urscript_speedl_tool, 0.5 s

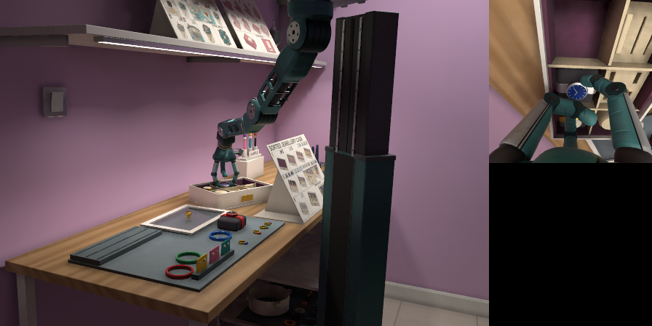R -74 424 1927, 2 100 -1, 23 -1 -97, 40, tips 0 30 107, 24 14 154, -24 14 154. Base. Camera 489, 0 17 98, 100 -2 0

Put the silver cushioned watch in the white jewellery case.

speedl(in_tool([0.000, 0.000, 0.001, 0.00, 0.00, 0.00]), a=5)
rq_move(157)
set_thumb([0.000, 0.000, 0.000])
set_index([0.061, 0.036, 0.017])
set_middle([-0.061, 0.035, 0.017])
set_base([0.000, 0.000, 0.000])
